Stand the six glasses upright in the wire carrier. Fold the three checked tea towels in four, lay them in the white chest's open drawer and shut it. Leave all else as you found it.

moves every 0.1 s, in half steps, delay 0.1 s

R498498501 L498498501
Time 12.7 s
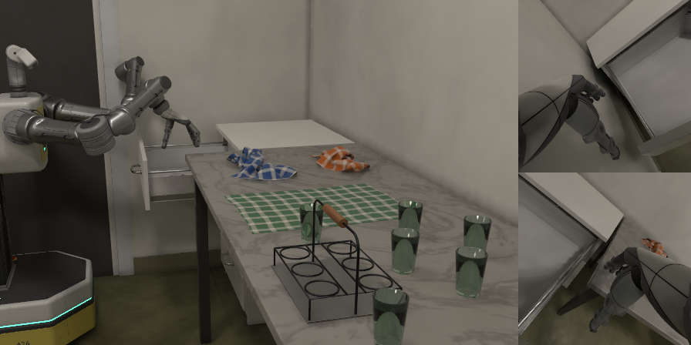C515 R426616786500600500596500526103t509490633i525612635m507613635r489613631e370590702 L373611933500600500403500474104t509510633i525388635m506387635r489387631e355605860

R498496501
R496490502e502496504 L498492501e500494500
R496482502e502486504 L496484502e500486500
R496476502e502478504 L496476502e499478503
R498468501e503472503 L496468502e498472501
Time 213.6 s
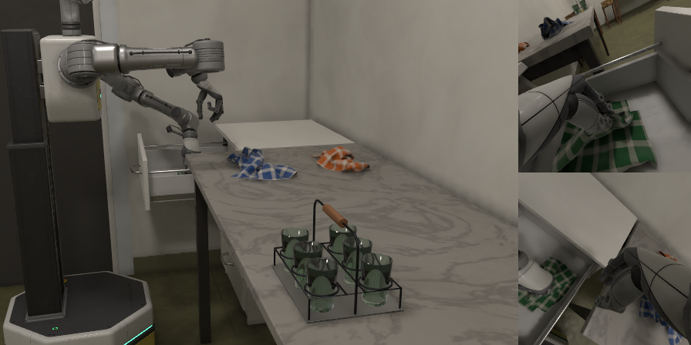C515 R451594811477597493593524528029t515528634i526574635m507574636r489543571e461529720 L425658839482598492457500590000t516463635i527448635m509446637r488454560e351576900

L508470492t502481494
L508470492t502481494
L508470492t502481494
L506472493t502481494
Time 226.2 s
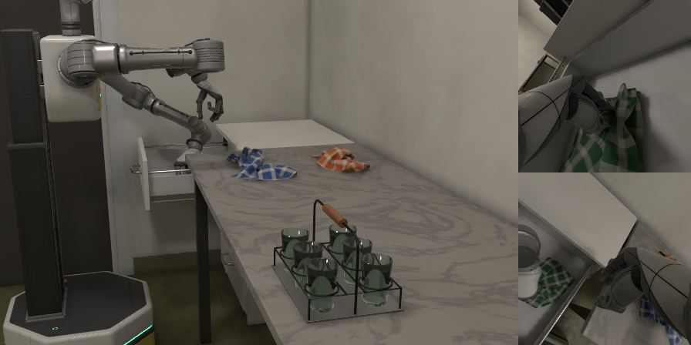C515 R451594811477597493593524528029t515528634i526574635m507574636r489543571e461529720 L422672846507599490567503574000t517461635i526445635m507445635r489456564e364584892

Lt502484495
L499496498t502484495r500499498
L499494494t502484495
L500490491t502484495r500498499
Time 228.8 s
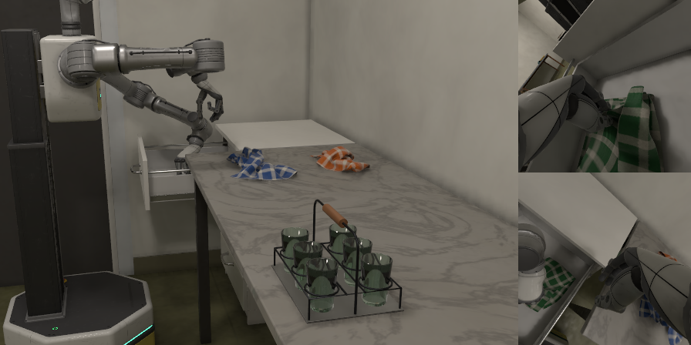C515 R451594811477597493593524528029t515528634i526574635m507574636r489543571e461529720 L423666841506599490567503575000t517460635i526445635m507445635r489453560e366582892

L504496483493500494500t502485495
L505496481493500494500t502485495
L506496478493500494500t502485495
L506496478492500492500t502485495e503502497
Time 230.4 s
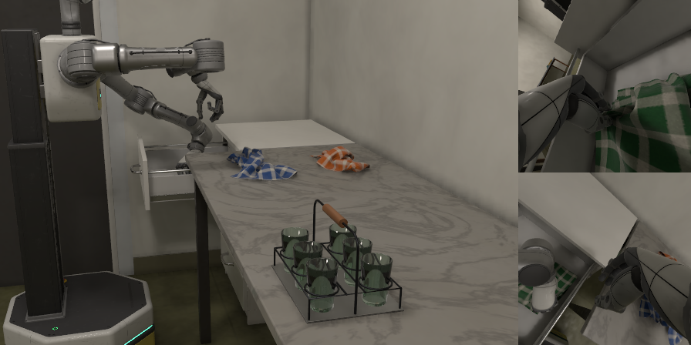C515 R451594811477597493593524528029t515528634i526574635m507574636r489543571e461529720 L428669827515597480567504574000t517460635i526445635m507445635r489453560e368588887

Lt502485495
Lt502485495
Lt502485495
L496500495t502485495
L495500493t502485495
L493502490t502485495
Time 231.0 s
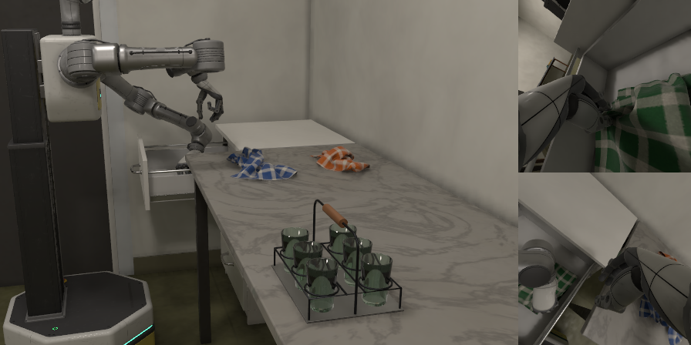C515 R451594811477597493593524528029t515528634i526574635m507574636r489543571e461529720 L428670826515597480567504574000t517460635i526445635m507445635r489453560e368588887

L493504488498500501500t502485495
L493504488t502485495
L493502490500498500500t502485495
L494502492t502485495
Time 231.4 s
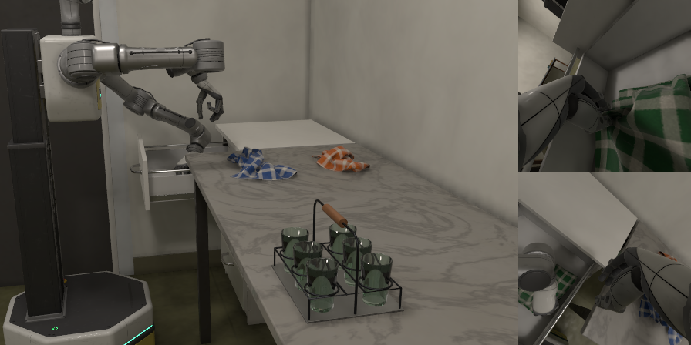C515 R451594811477597493593524528029t515528634i526574635m507574636r489543571e461529720 L427671824515597479567505574000t517460635i526445635m507445635r489453560e367589886

Lt502485495
L498500496t502485495
L498498496t502485495
Lt502485495
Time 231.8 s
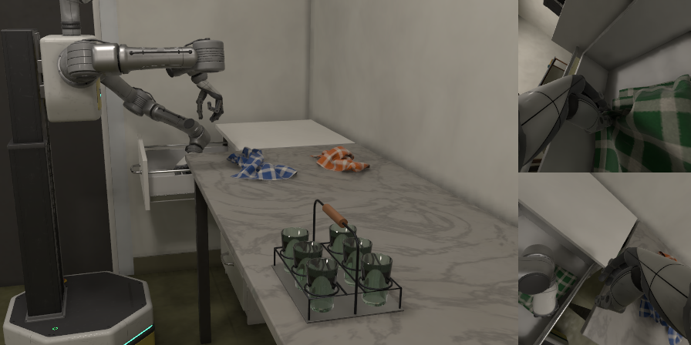C515 R451594811477597493593524528029t515528634i526574635m507574636r489543571e461529720 L426671823515597480566505575000t517460635i526445635m507445635r489453560e367590886

Lt502485495
Lt502485495
Lt501485495i498507498
Lt501491496i499501499m499502498r500501502
Lt499503499i500490501m500491500r500501506
Lt498510500i500487500m500483501r500504508
Lt498514501i500483500m500483501r500502508
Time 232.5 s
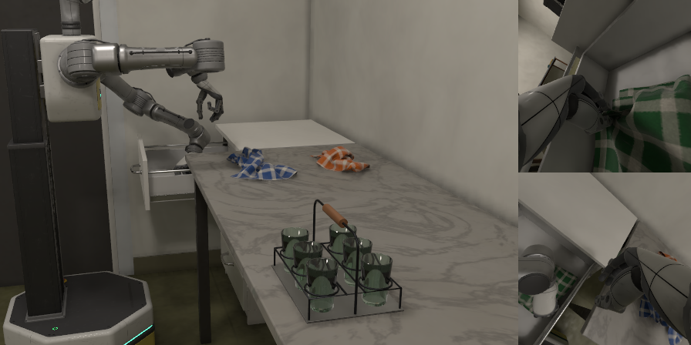C515 R451594811477597493593524528029t515528634i526574635m507574636r489543571e461529720 L426671823515597480566505575000t517459634i525443635m507443635r489454563e367590886

Lt498510501i500489500m500490500
Lt499504500i500494500r500500503
Li500499500
L498494501
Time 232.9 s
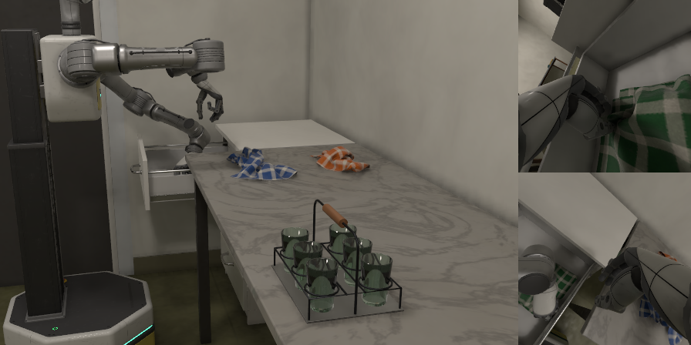C515 R451594811477597493593524528029t515528634i526574635m507574636r489543571e461529720 L426671823515597480566505575028t515471635i525427635m507427635r489456570e367590886

L497474503
L496450506
L497430512501494502500
L498420520502488506500
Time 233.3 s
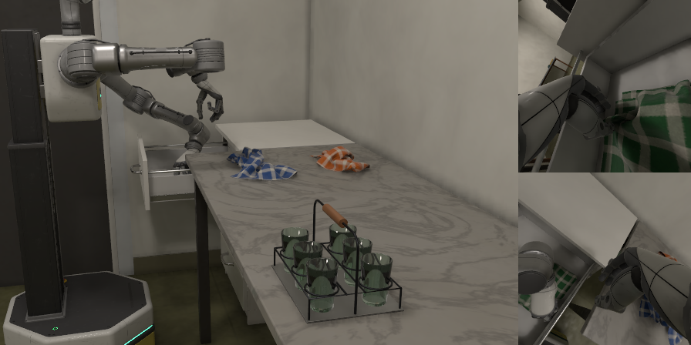C515 R451594811477597493593524528029t515528634i526574635m507574636r489543571e461529720 L426666824515597480566505575028t515471634i525427635m507427635r489457571e366587888

L499424527503480507500
L501434532506472508500
L500438535507468510500e483454531
L502438534507468510500
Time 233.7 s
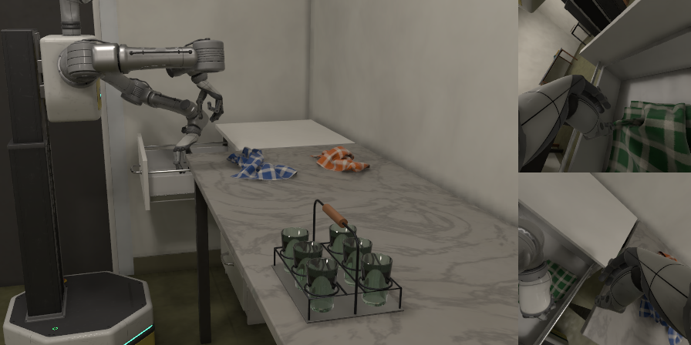C515 R451594811477597493593524528029t515528634i526574635m507574636r489543571e461529720 L426651830514598485555505584028t515471634i525427635m507427635r489457571e362578896

L502438534507468510500
L502438534505468511500
L499438533505468511500
L500440535507468510500
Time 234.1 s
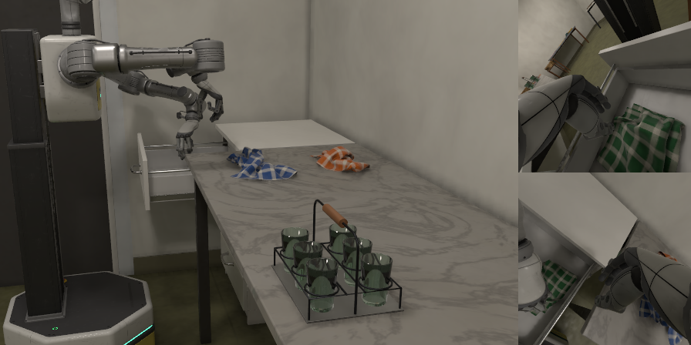C515 R451594811477597493593524528029t515528634i526574635m507574636r489543571e461529720 L426638838509599492533505594028t515471634i525427635m507427635r489457571e357568902

L502440534507470510500
L504438533507470510500
L503442531506468508500
L505448531502466506500
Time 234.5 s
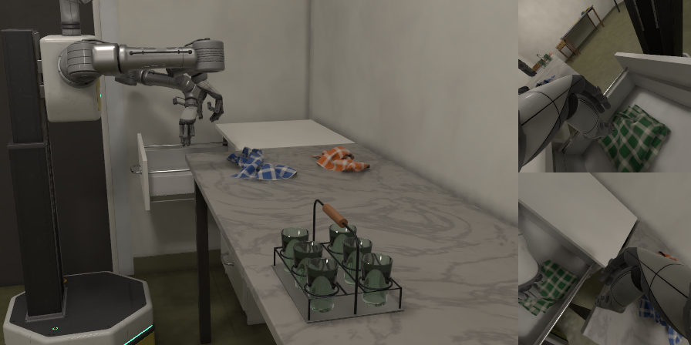C515 R451594811477597493593524528029t515528634i526574635m507574636r489543571e461529720 L426625846502600498510501599028t515471634i525427635m507427635r489457571e353558906

L506452530501466502500
L506454530500468500500t500501500i500499500m500499500
L508454529500468500500
L508454527500466500500
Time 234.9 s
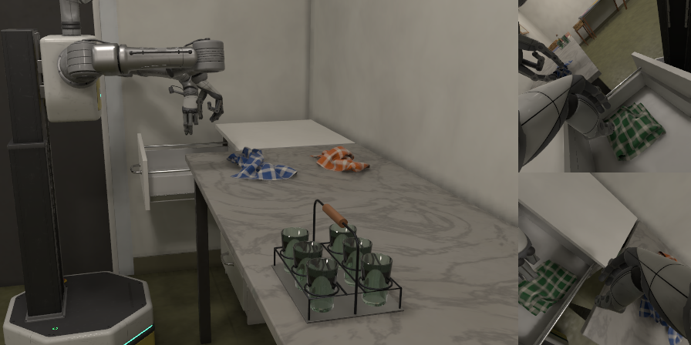C515 R451594811477597493593524528029t515528634i526574635m507574636r489543571e461529720 L427614853500600500485500599029t515472634i525427635m507427635r489457571e346550909

L508454527500466500500t500501500e477456508
L508454529500466500500t500501500i500499500m500499500e475460507
L508452529500466500500e476466504
L508454527500466500500t500501500i500499500e476462504
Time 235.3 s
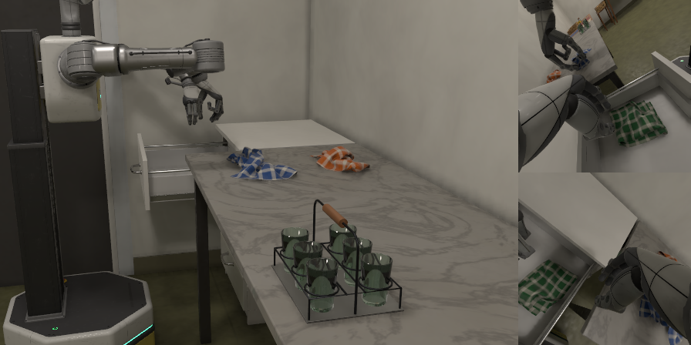C515 R451594811477597493593524528029t515528634i526574635m507574636r489543571e461529720 L429605860500600500461500592031t515473634i525426635m507426635r489457571e340541911

L508456527500466500500e477466503
L508454529500466500500t500501500i500499500m500499500e478468501
L508454529500466500500t500501500
L508454527502468499500t500501500
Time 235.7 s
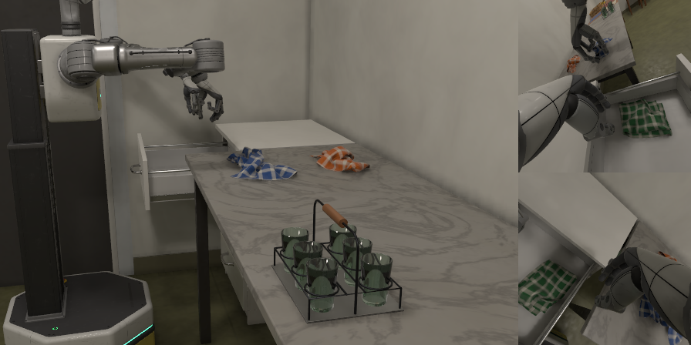C515 R451594811477597493593524528029t515528634i526574635m507574636r489543571e461529720 L431595866500600499439500579032t515473634i526425635m507425635r489457571e335533911

L507456525502470499500
L507462521500472500500
L505470517500478500500
L503476512499484498500
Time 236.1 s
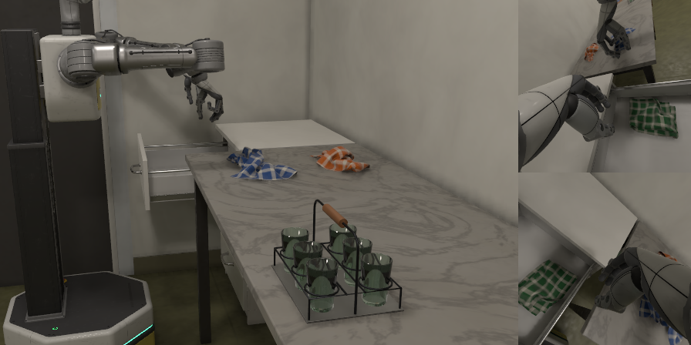C515 R451594811477597493593524528029t515528634i526574635m507574636r489543571e461529720 L433587872500600500422500563034t515474634i526424635m507424635r489457571e331526911

L501486506501490497500
L498494501502496499500
hold
hold
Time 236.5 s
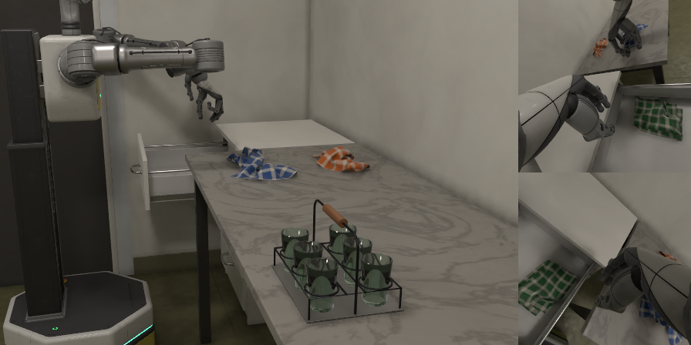C515 R451594811477597493593524528029t515528634i526574635m507574636r489543571e461529720 L434584874500600500417500557034t515474634i526424635m507424635r489457571e329524910

R498496496
R498488496e499496503 L498488496e504494500
R499476498e499482503 L498474496e507480501
R497460499e500464504 L499460498e507466501
R497448497e500452504 L497450499e504458500
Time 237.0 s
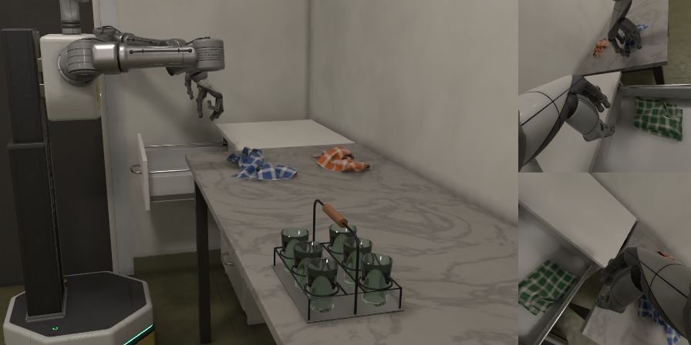C515 R451592811477597493593524528029t515528634i526574635m507574636r489543571e461527720 L434581874500600500418500557034t515474634i526424635m507424635r489457571e329521910

R497444497e499452503 L497442497e504458500
R499446498e499454503 L498446496e504460500
R499454498e499460503 L499456498e507464501
R499456498e499460503 L499456498e505464502
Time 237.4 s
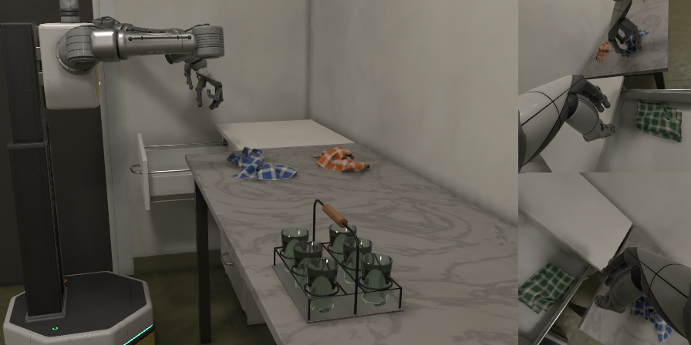C515 R450582811477597493593524528029t515528634i526574635m507574636r489543571e461516720 L434572874500600500418500557034t515474634i526424635m507424635r489457571e329511910

R499454498e499456503 L499452498e507458501
R498456496e499458503 L498454496e507458501
R498464496e499464503 L497464497e505464502
R498480496e501478506 L497480497e503482501
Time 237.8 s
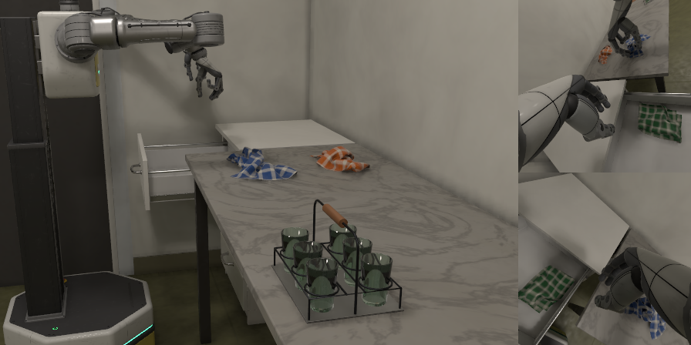C515 R451571811477597493593524528029t515528634i526574635m507574636r489543571e461507720 L434561874500600500418500557034t515474634i526424635m507424635r489457571e329502910

Le503498501
hold
R499496498
hold
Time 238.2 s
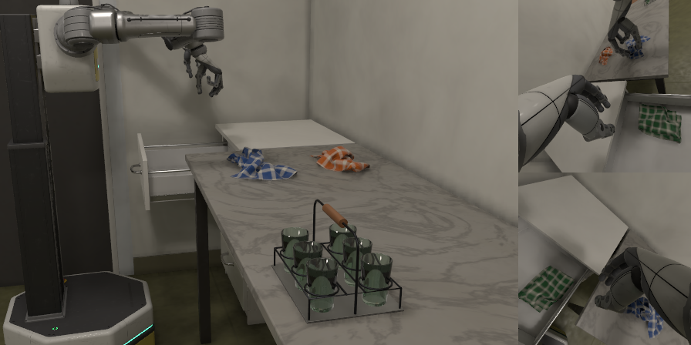C515 R451569811477597493593524528029t515528634i526574635m507574636r489543571e461504720 L434559874500600500418500557034t515474634i526424635m507424635r489457571e329499910

hold
B500497500
B501489500
B502478499
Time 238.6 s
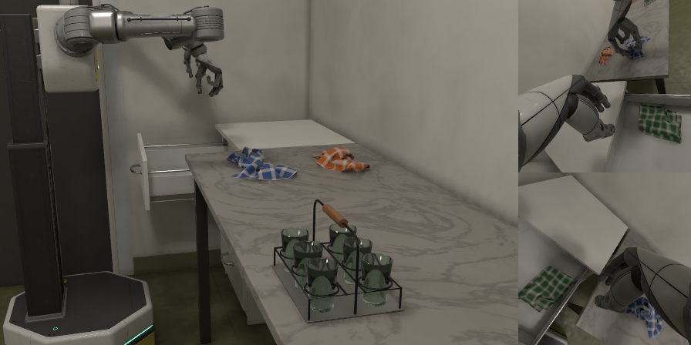C515 R451569811477597493593524528029t515528634i526574635m507574636r489543571e461504720 L434559874500600500418500557034t515474634i526424635m507424635r489457571e329499910

B502467499
B502457499
B503449499
B504442498
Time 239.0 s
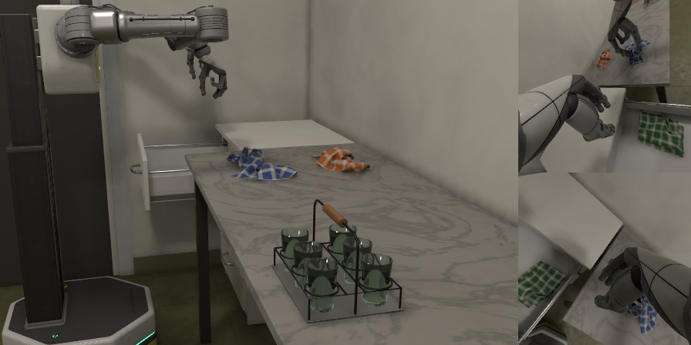C515 R456569796477597493593524528029t515528634i526574635m507574636r489543571e465504706 L439559859500600500418500557034t515474634i526424635m507424635r489457571e334499898

B504436498
B504433498
B504432498
R498498496500500500500 B504433498
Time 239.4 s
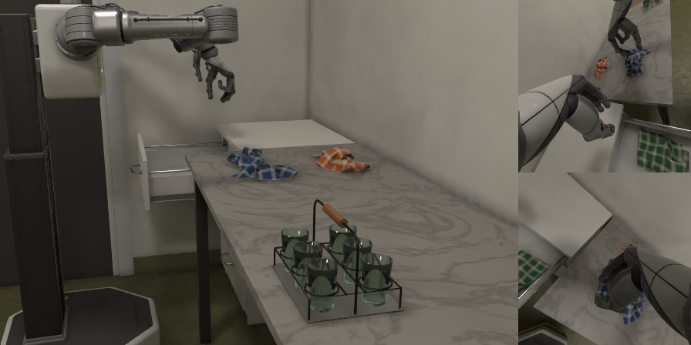C515 R464569773477597493593524528029t515528634i526574635m507574636r489543571e473504681 L448559836500600500418500557034t515474634i526424635m507424635r489457571e343499873

L497498499 B504435498
B504439498
B504446498
B503453498
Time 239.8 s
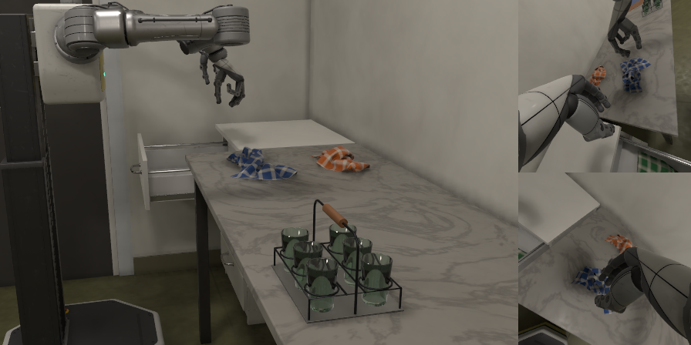C515 R474569743476597493593524527029t515528634i526574635m507574636r489543571e482504655 L458559806500600500418500558034t515474634i526424635m507424635r489457571e353499846

B502462499
B502472499
B501484499
hold
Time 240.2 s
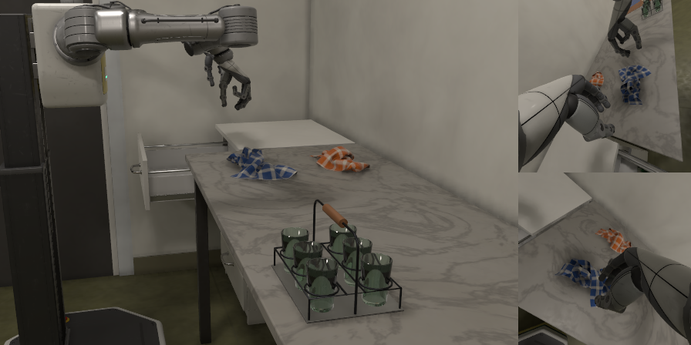C515 R479569728476597494593524527029t515528634i526574635m507574636r489543571e487504638 L463559791500600500419500558034t515474634i526424635m507424635r489457571e359499830

hold
hold
hold
hold
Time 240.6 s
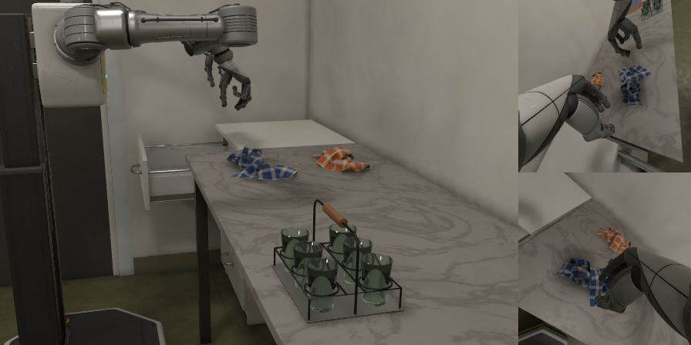C515 R479569729477597493593524526029t515528634i526574635m507574636r489543571e487504637 L463559792500600500419500558034t515474634i526424635m507424635r489457571e359499829

hold
hold
hold
hold
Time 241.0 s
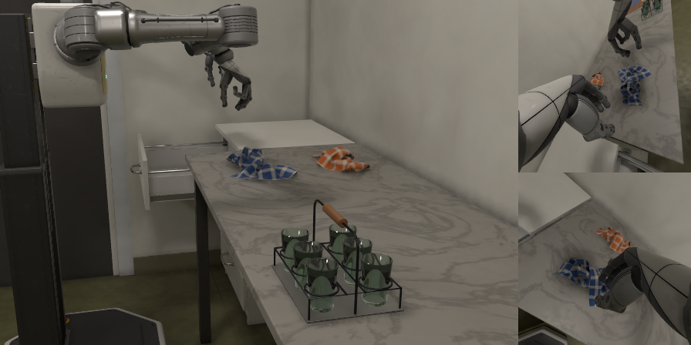C515 R479569728476597494593524526029t515528634i526574635m507574636r489543571e487504636 L464559791500600500419500558034t515474634i526424635m507424635r489457571e359499829

hold
R499510483501502497500t500499500 L503520486500494500500
R503526466501504493500t500498500i500501500m500501500 L508546473500488500500t500501500
R503540453502506490500m500502500 L512568462500482500500
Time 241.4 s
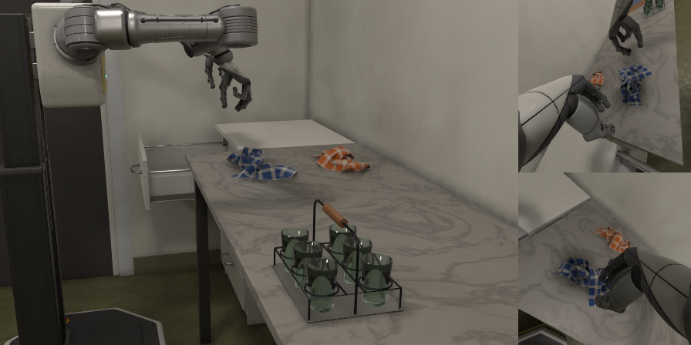C515 R479571726478597494594523526030t515528634i526574635m507574636r489543571e487505636 L464562790500600500417500556034t514474634i526424635m507424635r489457571e360500829

R504548444503506488500i500501500 L513580459502478499500
R504552439503506486500t500498500i500502500m500502500 L514588457502478499500
R504552439503506486500t500499500 L515590454499476498500i500499500m500499500
R505550441503508486500t500498500i500502500m500502500 L515592454499476498500
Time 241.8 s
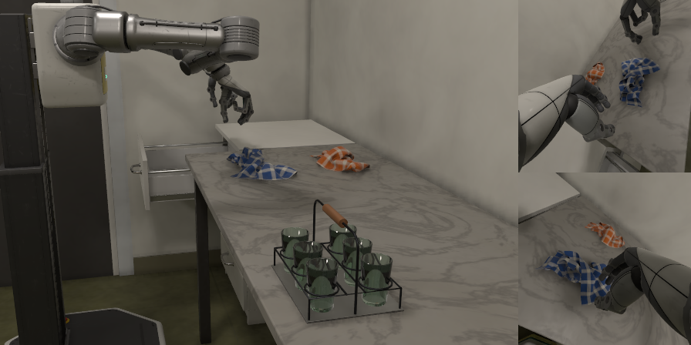C515 R481581715487599497597513522034t514526634i526576635m507576636r489543571e488512627 L467580782499600500409499542034t514475634i526424635m507424635r489457571e365513830

R505550441503508488500e497536458 L514590457501476497500
R503548446502506488500t500498500i500502500m500502500e497530462 L513584459502478499500
R503542451502506488500m500501500e495528469 L513574464502480499500
R502534460500506491500 L509560470502484499500
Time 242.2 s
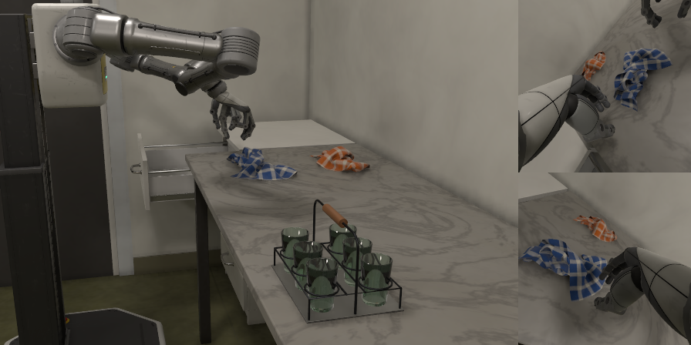C515 R483592704496600499598504517037t514524634i526578635m507578636r489543571e488519618 L471598773500600500404500527035t514475634i526423635m507423635r489457571e370536826

R502526471501504493500t500499500 L506544478502488499500
R500512485 L503524486
hold
hold
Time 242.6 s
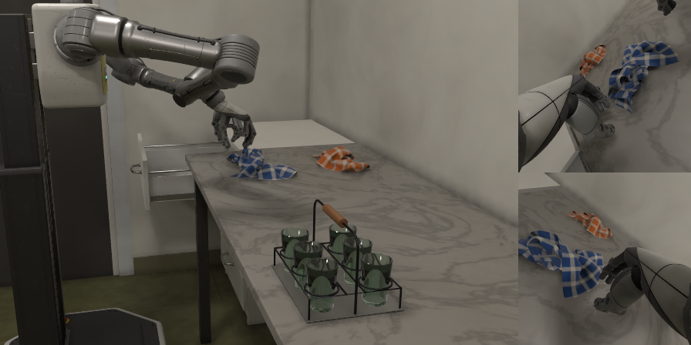C515 R484596699500600500599500515039t514523634i526578635m507578636r489543571e487523613 L472606769500600500402500520035t514475634i526423635m507423635r489457571e372548821

hold
R498500496 L500498496499492498500
L500500491499482498500i500501500m500501500
L502502488500472500500
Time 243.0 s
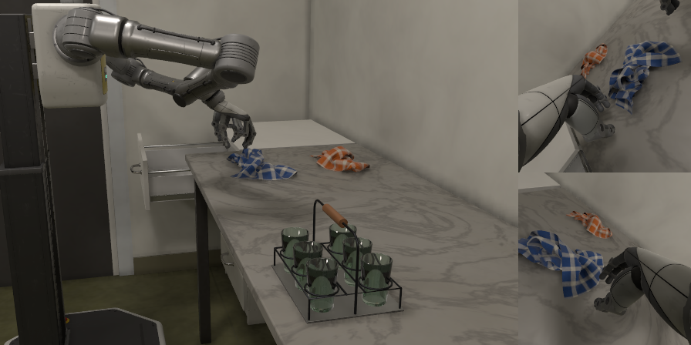C515 R484596699500600500599500515039t514523634i526578635m507578636r489543571e487523613 L472606769500600500402500518035t514475634i526423635m507423635r489457571e372549821

L503502486500466500500t500499500
L502504484500464500500
L502504484500464500500i500501500m500501500
L502504484500464500500t500499500
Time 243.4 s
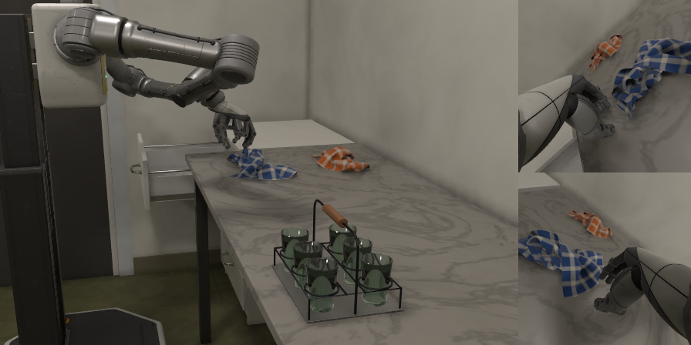C515 R484596698500600500599500515039t514523634i526578635m507578636r489543571e487524613 L473608767500600499400500491034t514474634i526424635m507424635r489457571e374559816

L502502484500464500500t500499500i500501500
L502502484503466501500t500496499i500502499m500502499
L502504484503466501500t500499500i500501500m500501500
R499498498 L503504486500464500500t500496500i500502500m500502500e530534463
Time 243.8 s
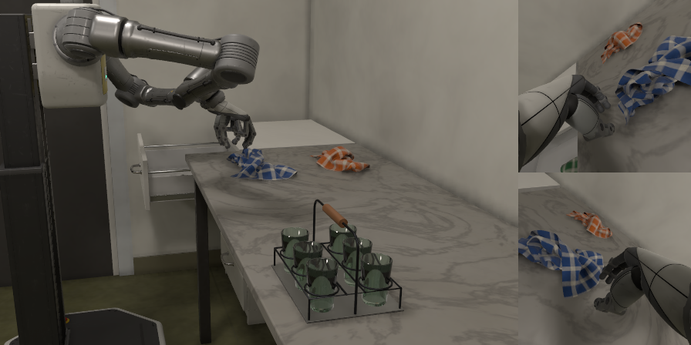C515 R484596699500600500599500515039t514523634i526578635m507578636r489543571e487524613 L474608764500600500406500466030t515472634i525426635m507426635r489457571e378568809

L503504486500464500500t500501501i500500501m500500501e532530462
L502504484501466502500t500498500i500501500m500501500
L502504484501466502500t500501500
L502504484502464499500
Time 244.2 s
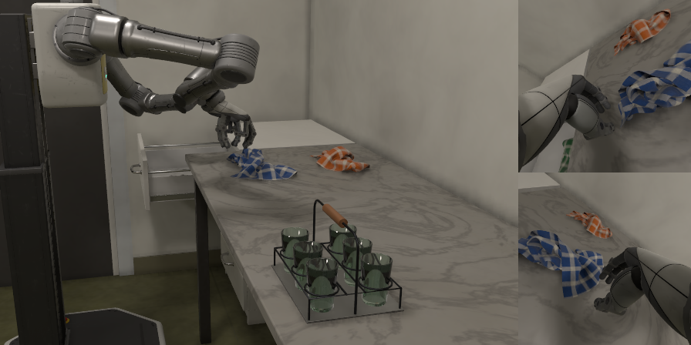C515 R484596699500600500599500515039t514523634i526578635m507578636r489543571e487523613 L474610761500600499418499442028t515471634i525427635m507427635r489457571e383575801

L503508486502466499500
L503526486500474500500
L502546488501484502500
L500552491e500514485
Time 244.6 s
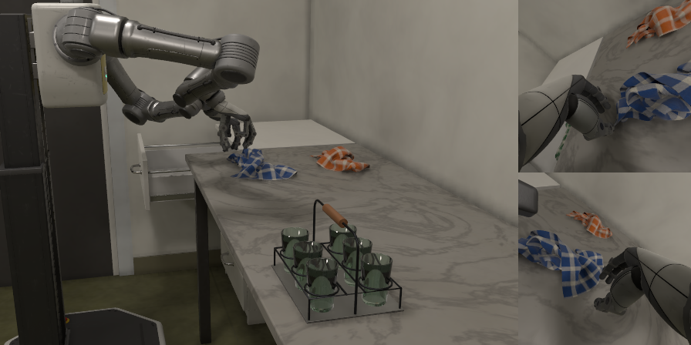C515 R484596698500600500599500515039t514523634i526578635m507578636r489543571e487523613 L475614759500600499433500426028t515472634i525428635m507427635r489457571e388582792

L499544494e495506493
L499524498e497504497
L499508498e499502498
hold
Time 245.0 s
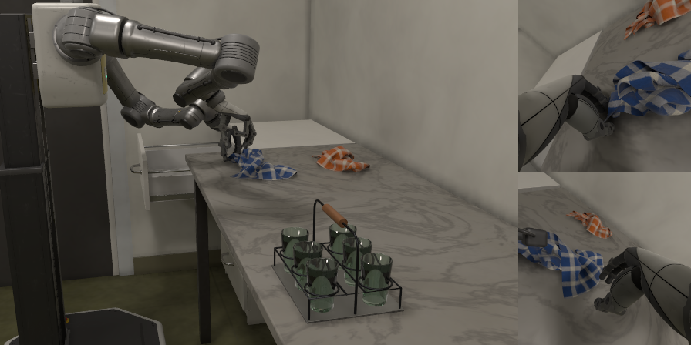C515 R484596698500600500599500515039t514523634i526578635m507578636r489543571e487523613 L476622758500600500434500425028t515472634i525428635m507427635r489457571e387584790

hold
Lt500498500i500501500m500501500
Lt501495500i500504500m500505500
hold
Lt501496500i500505500m500505500
Lt501496500i500505500m500505500
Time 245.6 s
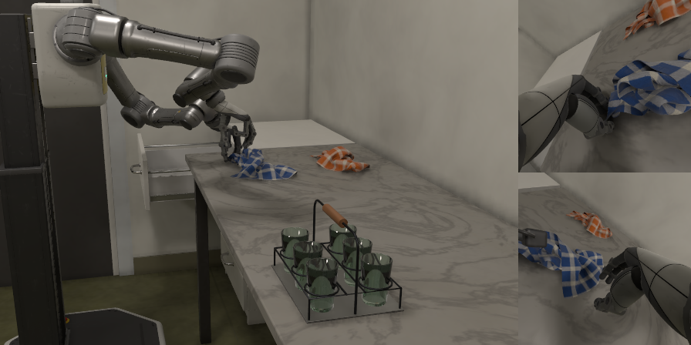C515 R484596698500600500599500515039t514523634i526578635m507578636r489543571e487523613 L476622758500600500434500425021t516468634i525431635m507431635r489457571e387584790

Lt501496500i500505500m500505500
Lt501496500i500505500m500505500
Lt501496500i500505500m500505500
Lt501496500i500505500m500505500
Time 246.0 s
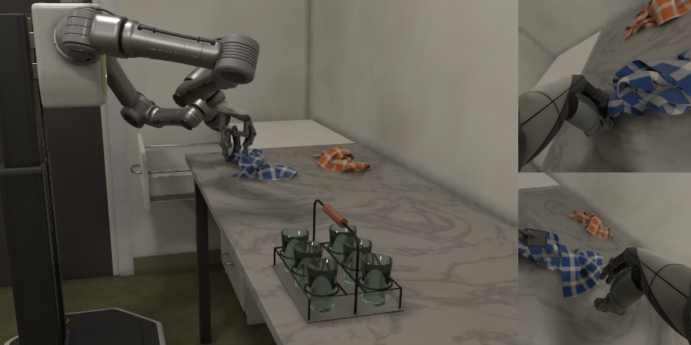C515 R484596698500600500599500515039t514523634i526578635m507578636r489543571e487523613 L476622758500600500434500425010t516463634i526436635m507437635r489457571e387584790

Lt501496500i500505500m500505500
Lt501496500i500505500m500505500
Lt501496500i500506500m500505500
Lt501496500i500506499m500505500
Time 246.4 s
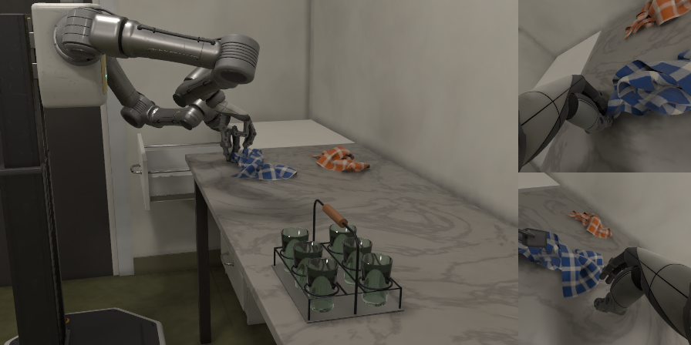C515 R484596698500600500599500515039t514523634i526578635m507578636r489543571e487523613 L476622758500600500434500425000t517459634i526442636m507443635r489457571e387584790

Lt501495500i500506499m500506500
Lt501497499i499503499m499503499
Lt501490497i498506498m499506497r500500499
Lt502483494i497508497m498509495r500500497
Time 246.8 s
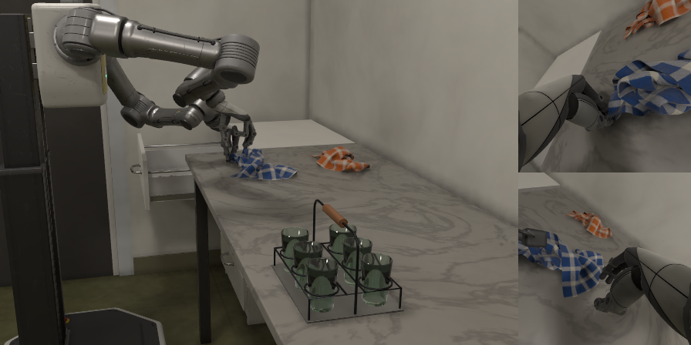C515 R484596698500600500599500515039t514523634i526578635m507578636r489543571e487523613 L476622758500600500434500425000t517460636i526446636m508445637r489457571e387584790

Lt502480493i497509496m499510495
Lt502481494r500500497
Lt502482494r500500497
Lt502482494r500500497
